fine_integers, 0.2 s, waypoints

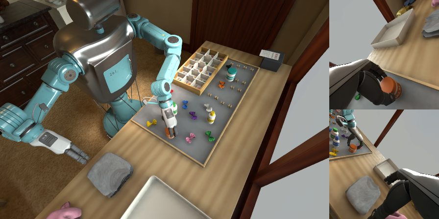R 417 -458 212, 0 0 -100, 99 17 0, 96, tips 15 -12 123, 21 106 124, 4 106 125. L 610 -117 63, 0 0 -100, -87 50 0, 45, tips 15 -16 125, 21 -76 126, 4 -76 125. Base. Camera 850 -415 763, -39 45 -81, 81 58 -7
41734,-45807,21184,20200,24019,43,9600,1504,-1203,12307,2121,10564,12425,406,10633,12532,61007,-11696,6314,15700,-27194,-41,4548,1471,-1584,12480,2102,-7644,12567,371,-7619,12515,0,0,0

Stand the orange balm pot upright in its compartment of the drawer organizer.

41734,-45806,21183,20199,24020,44,9600,1500,-1198,12309,2123,10560,12426,403,10630,12534,61015,-11692,6320,15702,-27195,-42,3013,1474,-1708,12476,2104,-7508,12473,420,-7323,12521,15,25,2
